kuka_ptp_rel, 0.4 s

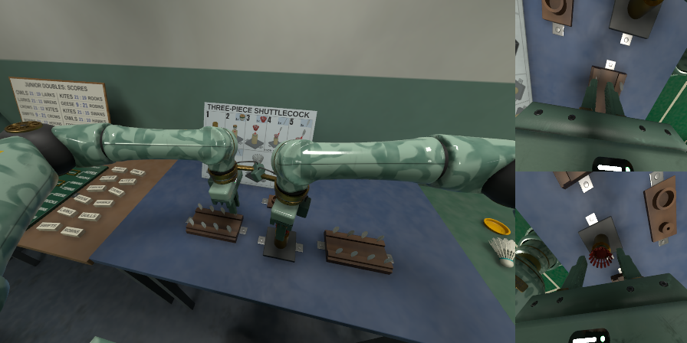R joints 103 14 -100 104 122 -96 40, 409 -2 954, -1 0 -100, 98 -20 -1, 54. L joints 98 41 -97 112 117 -93 8, 449 145 944, 1 -10 -100, -100 0 -1, 16. Torso joints 309. Base. Camera 160 17 1352, 73 15 -66, 20 -98 0

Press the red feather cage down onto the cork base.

R: PTP_REL {A1 1.67, A2 -0.08, A3 0.59, A4 0.14, A5 2.13, A6 -0.74, A7 0.32}
